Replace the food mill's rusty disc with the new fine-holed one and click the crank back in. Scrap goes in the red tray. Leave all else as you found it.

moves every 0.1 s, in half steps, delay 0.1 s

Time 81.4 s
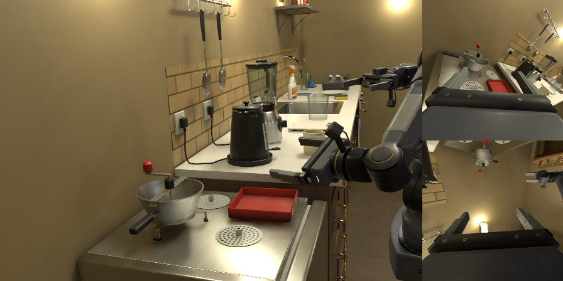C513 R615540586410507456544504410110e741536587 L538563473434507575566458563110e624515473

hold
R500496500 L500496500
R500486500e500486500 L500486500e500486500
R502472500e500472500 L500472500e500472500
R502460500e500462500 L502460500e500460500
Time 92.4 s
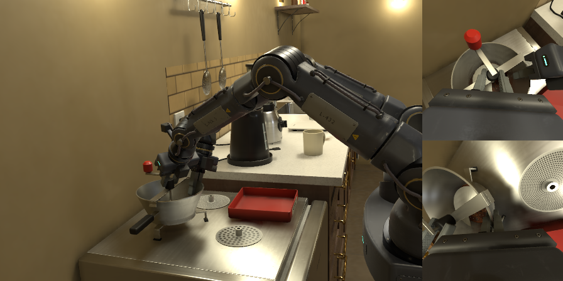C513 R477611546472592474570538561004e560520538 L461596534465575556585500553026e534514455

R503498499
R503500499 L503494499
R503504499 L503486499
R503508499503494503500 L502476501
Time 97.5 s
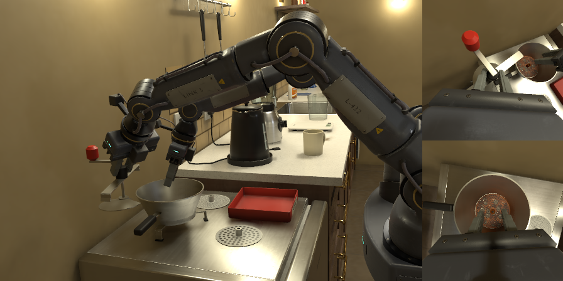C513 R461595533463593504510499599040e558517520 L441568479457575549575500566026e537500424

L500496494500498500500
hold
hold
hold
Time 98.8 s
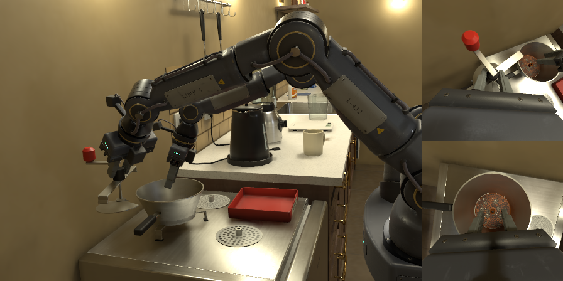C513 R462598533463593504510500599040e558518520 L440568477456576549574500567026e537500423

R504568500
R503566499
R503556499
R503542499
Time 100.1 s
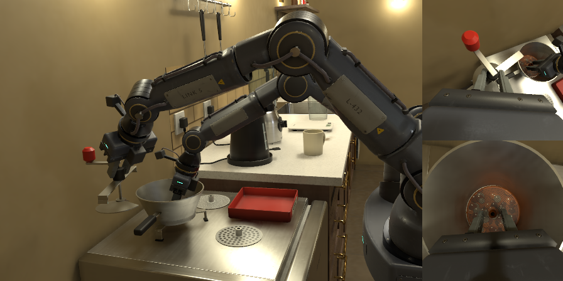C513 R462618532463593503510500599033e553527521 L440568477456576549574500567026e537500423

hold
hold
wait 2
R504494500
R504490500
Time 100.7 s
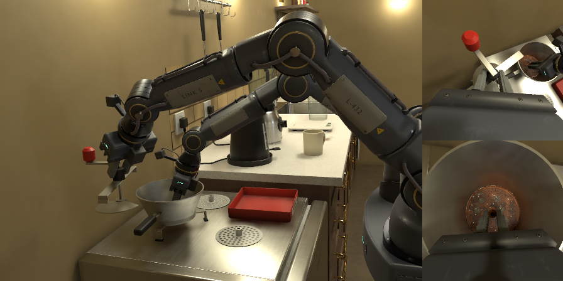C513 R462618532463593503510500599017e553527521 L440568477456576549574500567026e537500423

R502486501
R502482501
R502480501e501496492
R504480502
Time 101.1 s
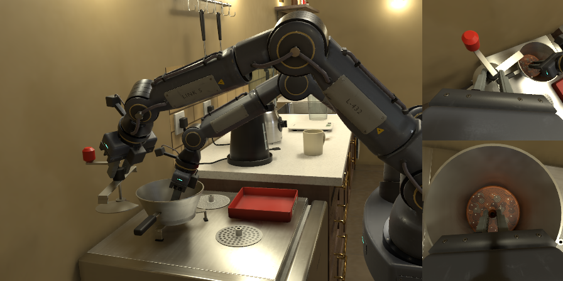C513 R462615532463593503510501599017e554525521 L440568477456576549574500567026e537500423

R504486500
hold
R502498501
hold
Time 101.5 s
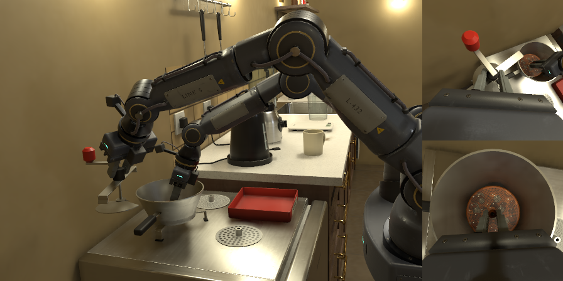C513 R462613532463593503510500599017e554524520 L440568477456576549574500567026e537500423

R502494501
R503476499
R504454500
R504430502
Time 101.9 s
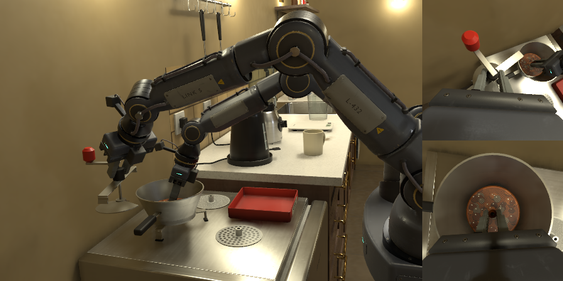C513 R462610532463593503510500599017e555523520 L440568477456576549574500567026e537500423

R507416503
R531420509500502500500
R558436517500506500500
R581464525500510500500
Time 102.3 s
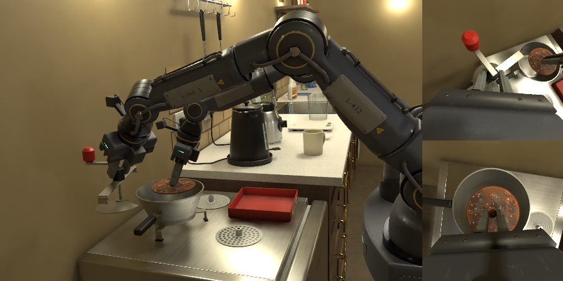C513 R466594534463593504511501599017e560514520 L440568477456576549574500567026e537500423

R596488529500510500500
R604500530500512500500
R603500529500512500500
R606502531501512498500
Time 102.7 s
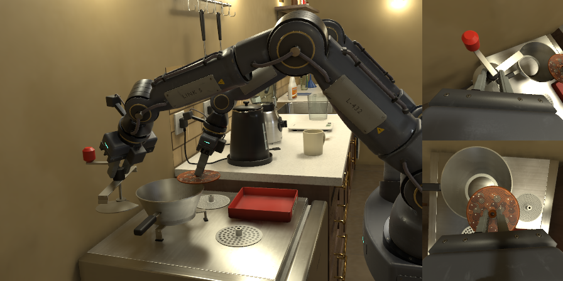C513 R486592540463593507519501598017e573499522 L440568477456576549574500567026e537500423

R604506530501510498500
R603516529500510500500
R601526529500510500500
R595538526500510500500
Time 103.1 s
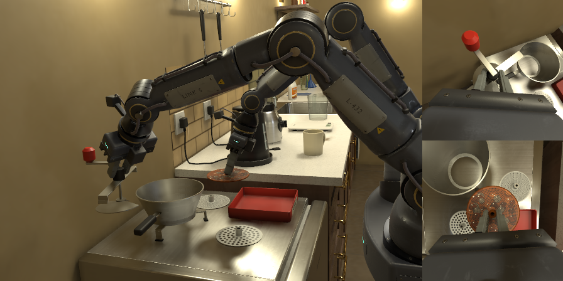C513 R508595546463592510527500596017e586489524 L440568477456576549574500567026e537500423

R588548523500510500500
R581552523501510498500
R575548522501508498500
R558536517500506500500
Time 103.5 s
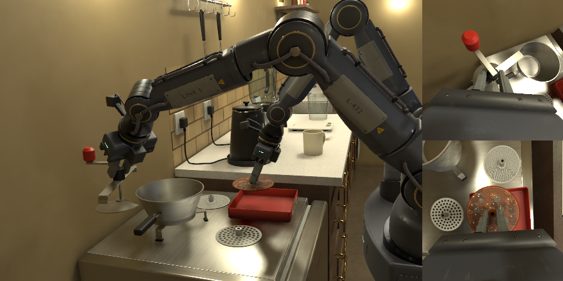C513 R526605551465593513534500594017e591487528 L440568477456576549574500567026e537500423

R541524511
R522512505500502500500
hold
hold
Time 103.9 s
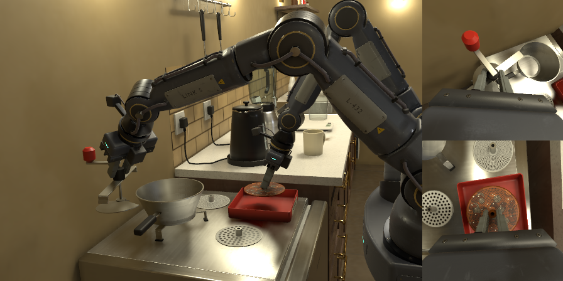C513 R534610553465593513536500593017e591488531 L440568477456576549574500567026e537500423

hold
hold
hold
R501498498
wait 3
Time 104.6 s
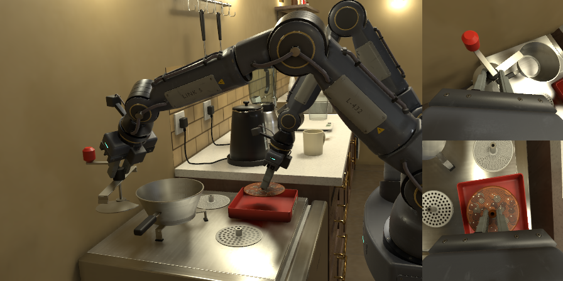C513 R533610553465593514536500593017e591488531 L440568477456576549574500567026e537500423

R502516501
R503538499
R503554499
R503556499498502499500
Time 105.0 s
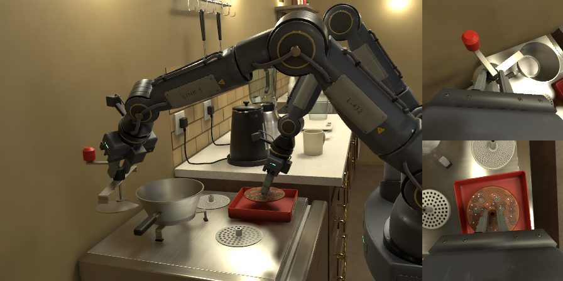C513 R533615553465593514536500593017e588490532 L440568477456576549574500567026e537500423

R503546499
R503528499500500500500
R503514499
hold
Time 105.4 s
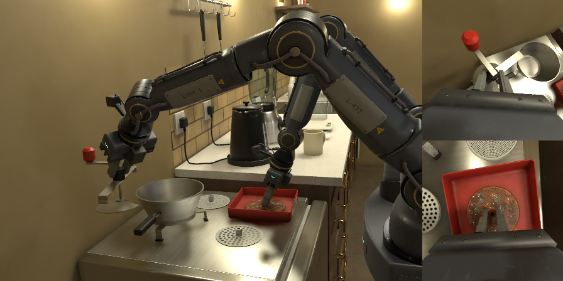C513 R533625553466593513537500593017e580496535 L440568477456576549574500567026e537500423

hold
hold
R502498501500500500523
hold
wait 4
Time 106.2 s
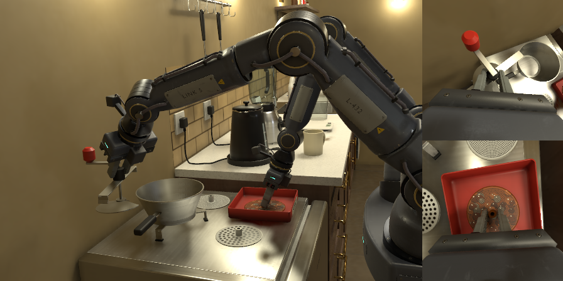C513 R533625553465593513537500593031e579497536 L440568477456576549574500567026e537500423

hold
hold
R503488499
R503468499
R497446503
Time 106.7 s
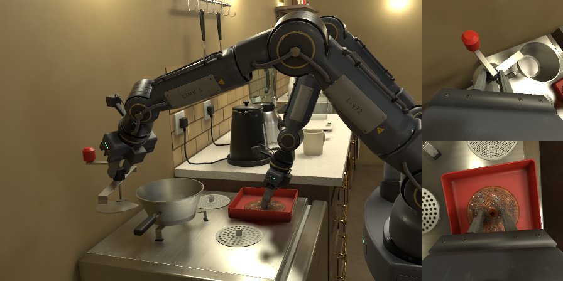C513 R533624553466593513537500593040e580496535 L440568477456576549574500567026e537500423

R485428509
R462432519
R435458532
R418484542500502500500
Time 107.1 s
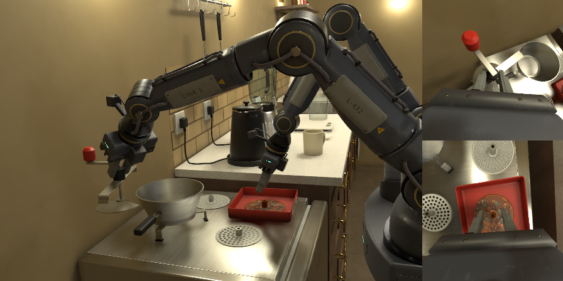C513 R529611555465593513537500593040e588490532 L440568477456576549574500567026e537500423

R410498545
R409504542
R411506541e443550511
R416512541501502503500e442556510
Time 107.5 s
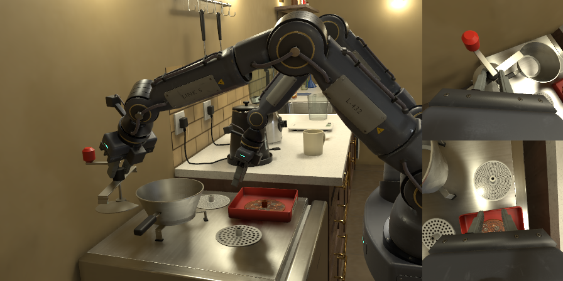C513 R510609564466593513538500593040e579497536 L440568477456576549574500567026e537500423

R424524538
R438530530
R457528521500500500500
R478516512
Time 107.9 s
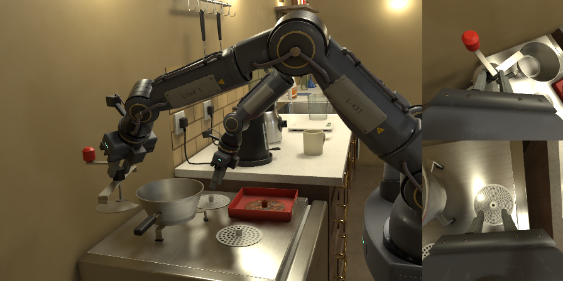C513 R493614572466593514538500592040e568509538 L440568477456576549574500567026e537500423

R492506503
R500500500
hold
hold
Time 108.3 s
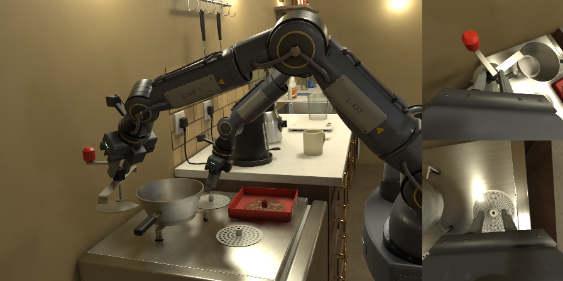C513 R490617574466593514538500592040e565512539 L440568477456576549574500567026e537500423

R504512500
R504524500502500501500
R504532500
R504530502
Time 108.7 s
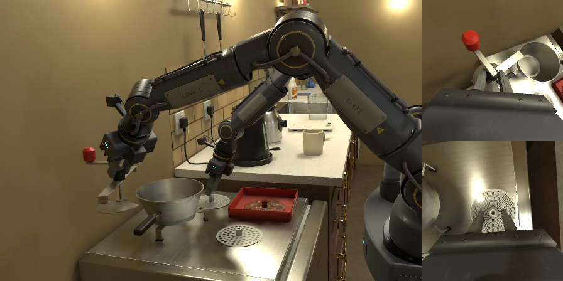C513 R490620574466593515538500592040e564514540 L440568477456576549574500567026e537500423

R504526500
R502518501
R503510499
hold
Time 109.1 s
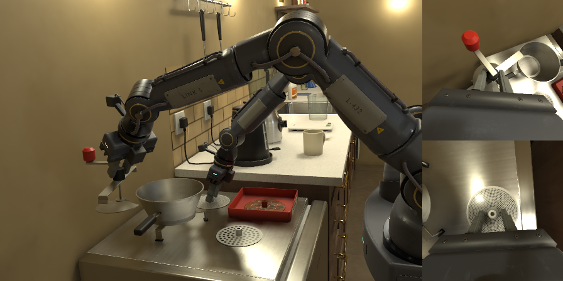C513 R490626574466593515538500592040e562517541 L440568477456576549574500567026e537500423

hold
R502498501499500502460
hold
hold
hold
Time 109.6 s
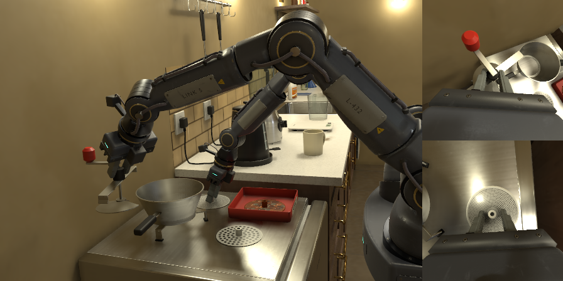C513 R490626574465593514538500592030e563517541 L440568477456576549574500567026e537500423

hold
hold
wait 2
R501476498
R501450498
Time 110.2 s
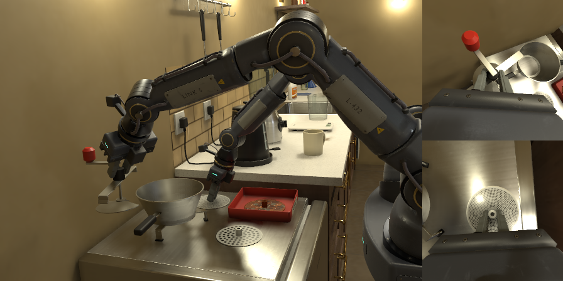C513 R490626574465593514538500592017e563517541 L440568477456576549574500567026e537500423

R501422498
R502404496
R499394493500498500500
R491394485500496500500
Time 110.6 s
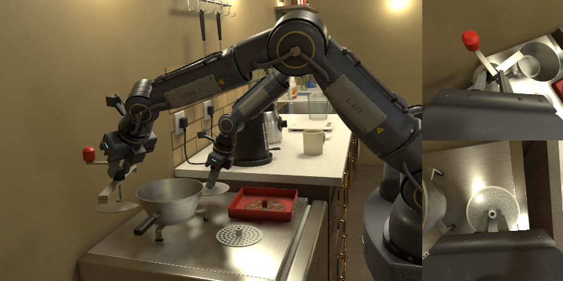C513 R490611574465593514538500592017e568509539 L440568477456576549574500567026e537500423

R478406465500492500500
R465428444500488500500
R451460426502484501500
R443488414500482500500
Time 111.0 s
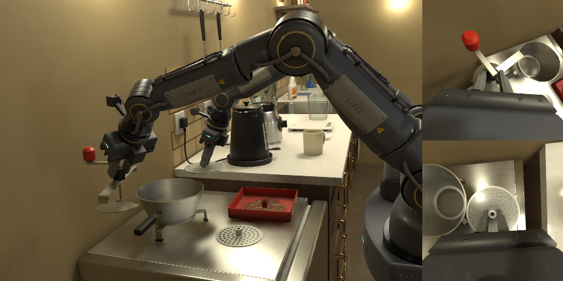C513 R485592566464593512533500594017e572502534 L440568477456576549574500567026e537500423

R438502405500482500500
R441506408500482500500
R444506410499482502500
R449504420499484502500
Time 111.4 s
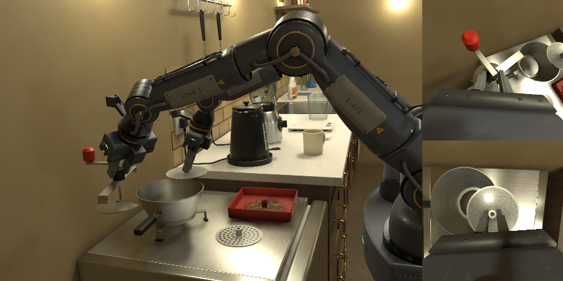C513 R472591547464593508520500598017e565508527 L440568477456576549574500567026e537500423

R461502438499488502500
R475502457500492500500
R489500478
R498496495499498502500
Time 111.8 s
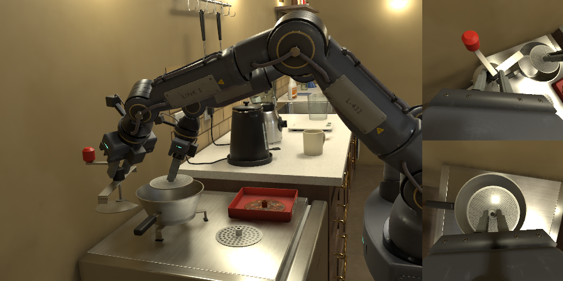C513 R463593533463593504511500599017e560515522 L440568477456576549574500567026e537500423

hold
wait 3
R504498502
hold
hold
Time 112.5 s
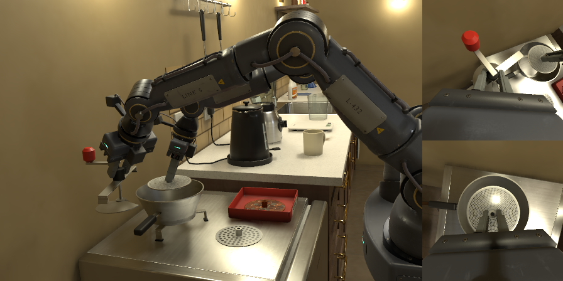C513 R462593532462593503510500600017e559515521 L440568477456576549574500567026e537500423

R504514502502500501500
R504534502
R504552500501500498500
R504562502
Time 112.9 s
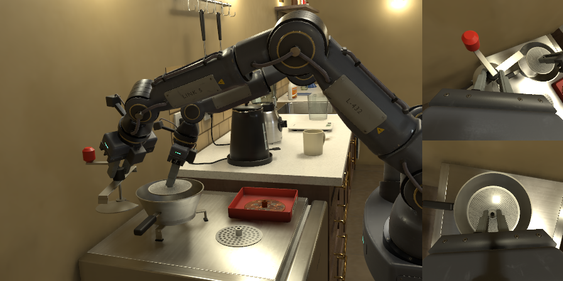C513 R462598532462593504510499600017e559516521 L440568477456576549574500567026e537500423

R502568501e480536496
R502562501e483534493
R504552500
R504540500
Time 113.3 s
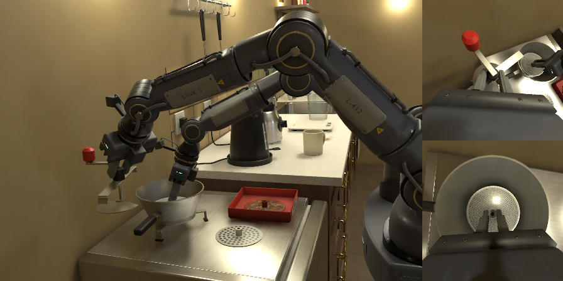C513 R462612533463593504510499600017e555523521 L440569477456576549574500567026e537500423

R503528499
R504518502
R502506501
hold
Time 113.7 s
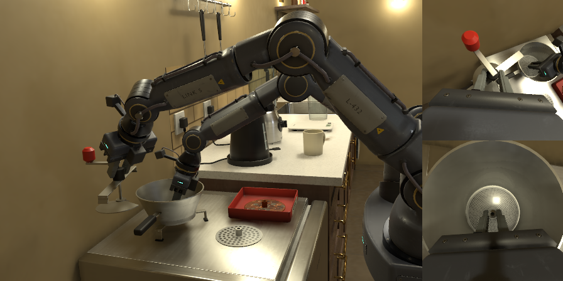C513 R462618533463593504510500600017e553526521 L440568477456576549574500567026e537500423

hold
R504500502500500500519
hold
hold
hold
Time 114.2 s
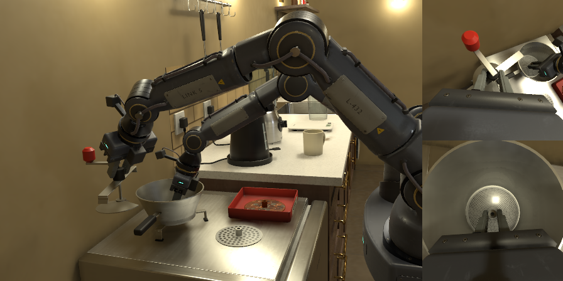C513 R462618533463593504510500599027e553526521 L440568477456576549574500567026e537500423

R503498499
R503498499
R503486499
R502464501
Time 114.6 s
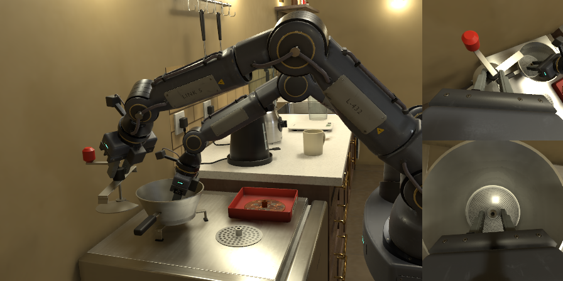C513 R462618532463593504510500600036e553526521 L440568477456576549574500567026e537500423

R502436501 L506496511502502501500
R502410501 L513496527502504501500
R512398507502502501540 L522498550499506502500
R529400519501504503540 L531500571499508502500
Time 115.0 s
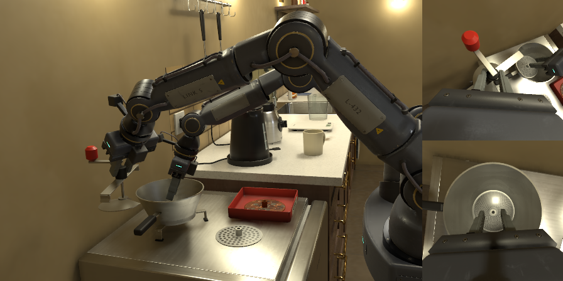C513 R462603533463593504510500599036e556520521 L441568481457575550575499566026e537500424

R553418535502508505540 L537500584500510500500
R574442552503514508540 L540500592500512500500
R588462560502516510540 L541498595500512500500
R591468563502516510540 L542498593499510502500
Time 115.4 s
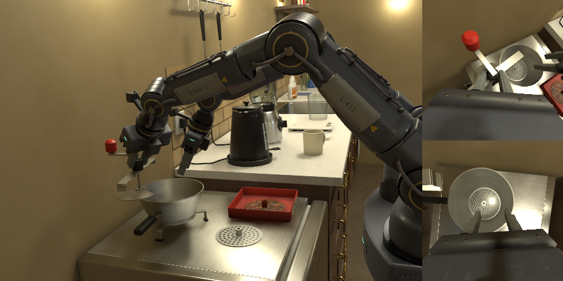C513 R474588541459591509518498598060e568505522 L448569499461576553580500560026e538500432

R591470563502516510540 L540500592501510503500
R591470562502516510528 L540502592502508501500
R591470562502518510500 L537506589502506501500
R591468562502518510500 L537510584500504500500
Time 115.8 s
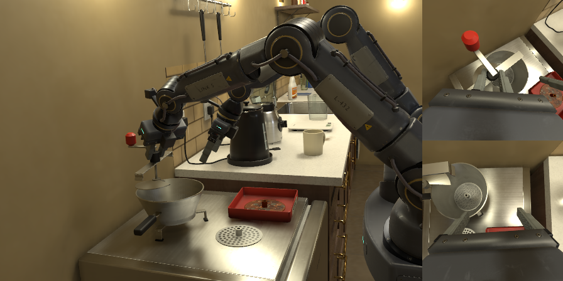C513 R493581554453587515529499596110e584491526 L457570519465576555584499554026e539502442

R590470561503516508500 L528508568
R586470559503516508500 L522506550
R571476549503514508500 L513502527
R551482534502510505500
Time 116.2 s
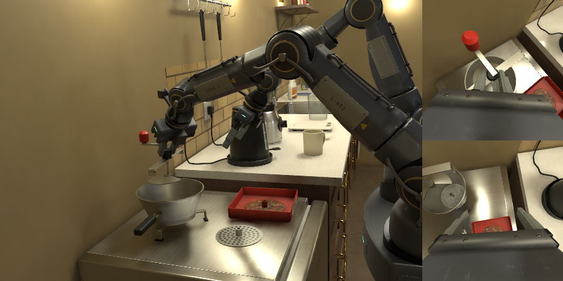C513 R512575568450583523541500591110e601483529 L462572533466576555585500553026e541505452

R533488520503506503500
R515494506
hold
hold
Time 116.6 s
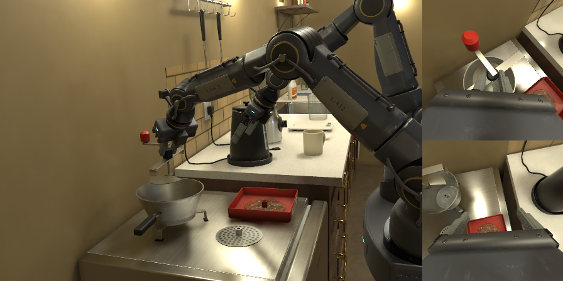C513 R518573571448582526544499590110e607481530 L462572533465576556585500553026e541505453

hold
R503498499
hold
R502498496 L502496496
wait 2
R503498499
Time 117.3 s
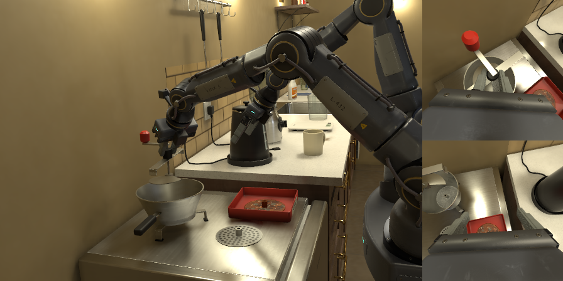C513 R517573571449582526544499590110e607481530 L462572533465576556585500553026e541505453

hold
L501508498500504500500
L498528499499512497500
L498550499499512497500
L498568499499508497500
L502568501500506500500
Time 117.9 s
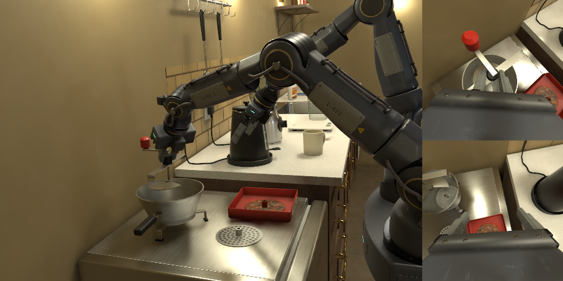C513 R518573571449582526544499590110e607481530 L461578533470577557588499548026e537509453

L501558498
L503542499
L503532497
L503524497
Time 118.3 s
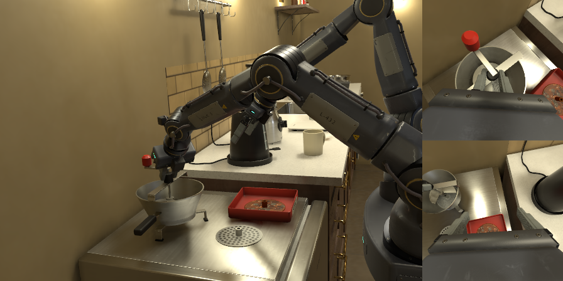C513 R518573571449582526544499590110e607481530 L461592534472577557589499546026e533514453

L501522498e487516499
L501516498e489514500
R501498498 L502514496e493510501
Le495510502
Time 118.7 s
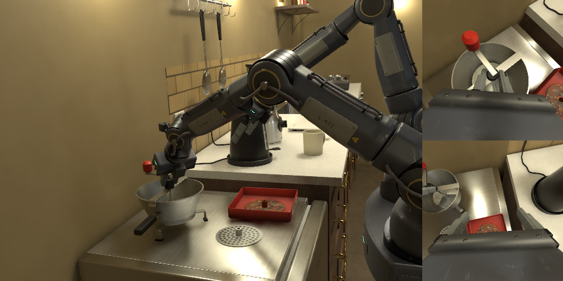C513 R518573571449582526544499590110e607481530 L461595534471576558589499546026e531516453

hold
hold
L501522498
L501530498
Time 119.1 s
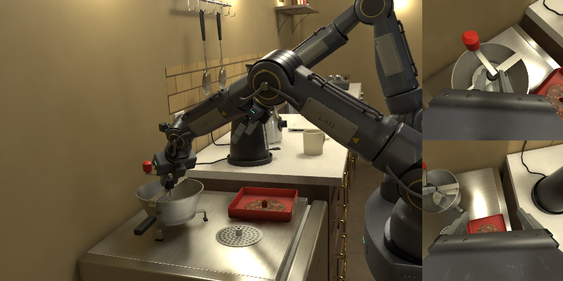C513 R518573571449582526544499590110e607481530 L461595534471576558589499546026e531516453

L501538498
L502544496
L502546496
hold
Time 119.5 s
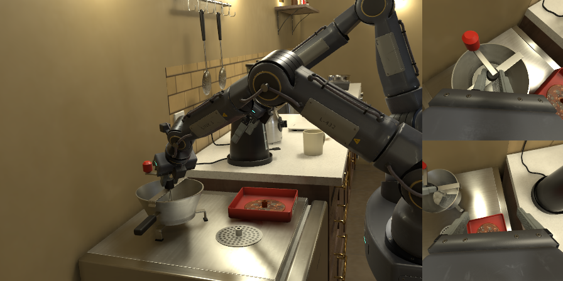C513 R518573571449582526544499590110e607481530 L461595534470575560589499546026e531517452

hold
hold
hold
hold
L501544498
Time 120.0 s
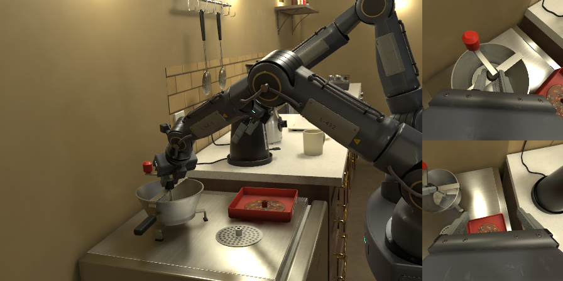C513 R518573571449582526544499590110e607481530 L461595533470574560589499546026e530517452

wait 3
L501530498
L501516498
L501504498
L501494498
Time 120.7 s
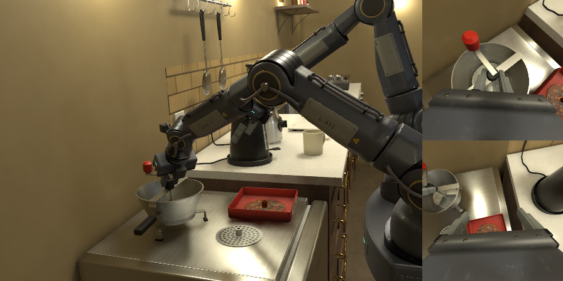C513 R518573571449582526544499590110e607481530 L461595533471576559589499545026e531517452

L501492498
L503492499498498499500
hold
hold
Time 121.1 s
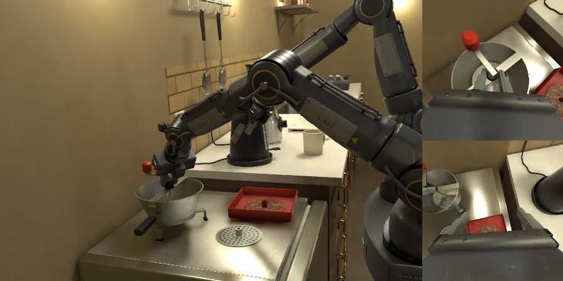C513 R517573571449582526544499590110e608481530 L461595534472577557589498546026e532516453

hold
L502494496
L501498498500500500518
hold
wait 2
